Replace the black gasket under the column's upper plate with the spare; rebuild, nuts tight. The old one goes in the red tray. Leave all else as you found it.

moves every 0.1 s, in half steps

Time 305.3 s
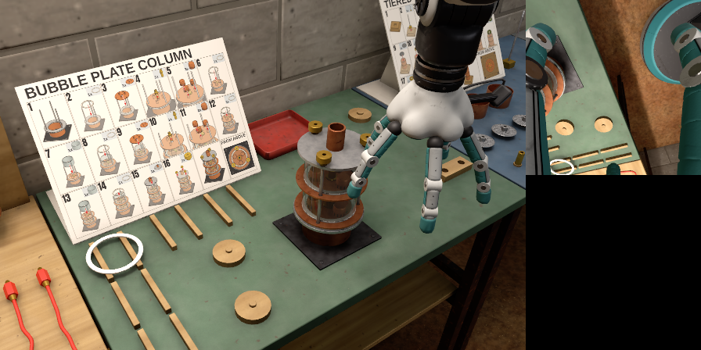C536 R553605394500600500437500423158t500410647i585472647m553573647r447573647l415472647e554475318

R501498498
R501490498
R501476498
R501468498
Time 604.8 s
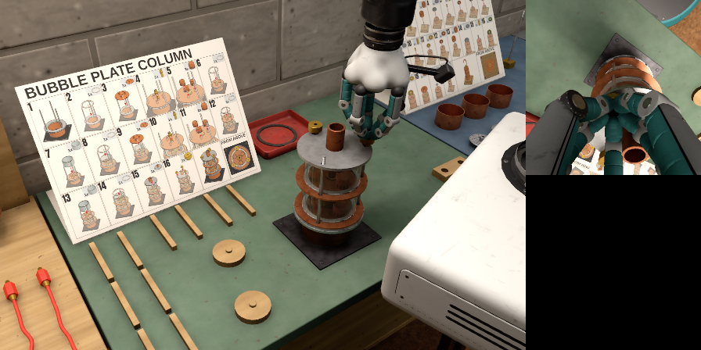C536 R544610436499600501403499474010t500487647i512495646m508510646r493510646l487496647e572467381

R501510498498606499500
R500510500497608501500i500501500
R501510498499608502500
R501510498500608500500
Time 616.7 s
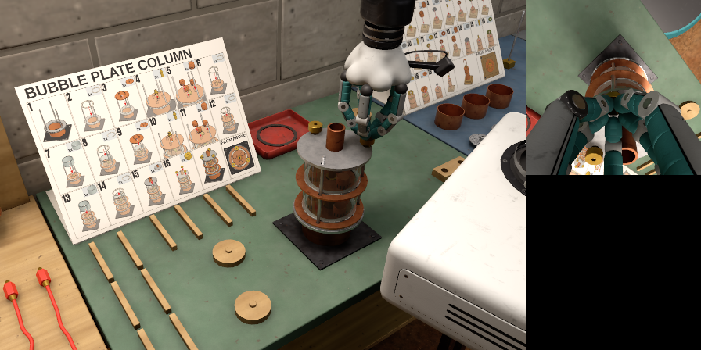C536 R544610436500600500416500446010t500487647i513496647m508511647r492511647l487496647e573467380

R503498499500396500500
R500500500502396501500
R500500500502396501500
R503498499500396500500
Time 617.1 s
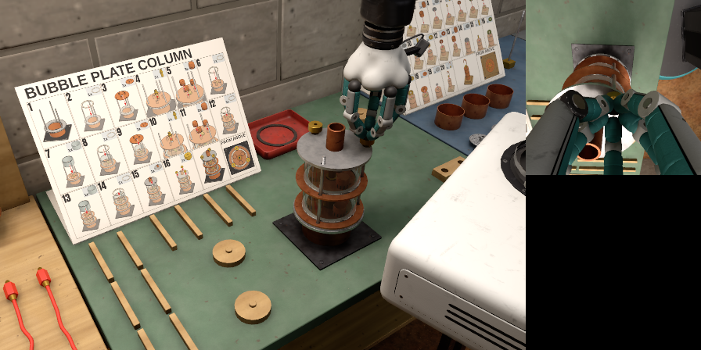C536 R544610436499600500479500402010t500487647i513496647m508511647r492511647l487496647e573467380

R503498499500396500500
R502504501500424500500
R502514501500466500500
R502514501500518500500
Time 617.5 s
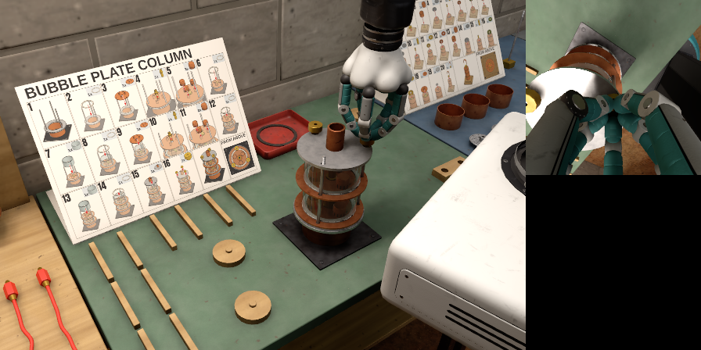C536 R544611436500600500521500402010t500487647i512496646m507510646r492511646l487496647e572467381

R501510498502570501500l501500500
R500510500500598500500
R500510500500606500500
R500510500500608500500i500501500
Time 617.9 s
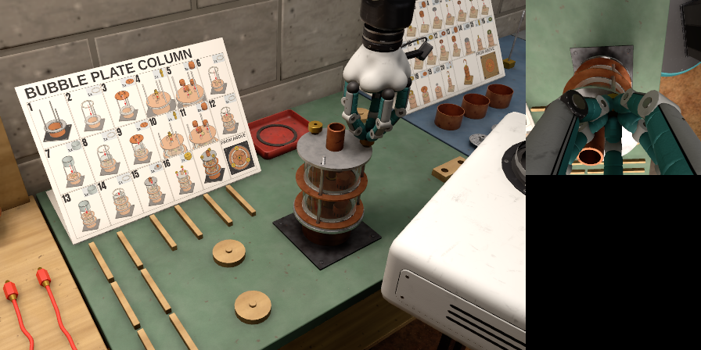C536 R544611436500600500453500412009t500487647i512495646m508510646r492510646l487496647e572467381

R500510500500608500500i500501501l502500499
R502510501499608502500i500502501r500500501
R502510501499608502500l502501499
R500510500500608500500
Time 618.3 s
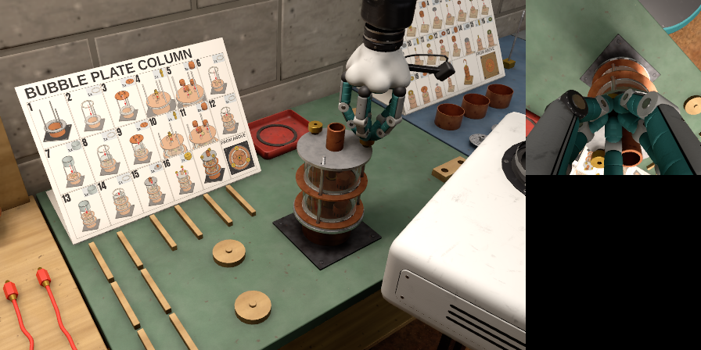C536 R544611436499600500407499463010t500487647i512495647m508510646r492511647l487496647e572467381

R500510500500606500500
R500510500500606500500
R500510500500608500500l502501498
R500510500500608500500
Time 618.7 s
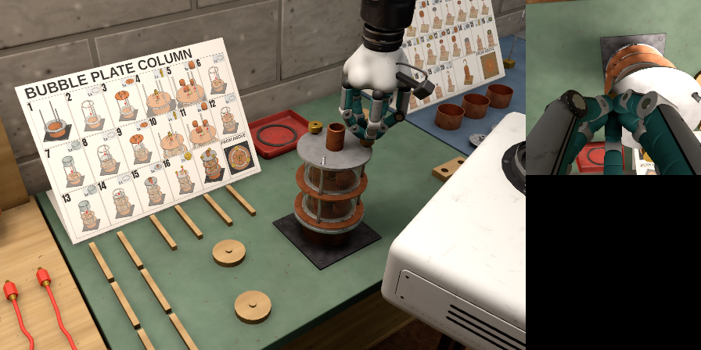C536 R544611436500600501413499549009t500487647i512495647m508510647r492510647l487496647e572467381

R500510500499608502500i501503500l503501498
R500510500499608502500
R500510500500606500500
R501510498498606499500
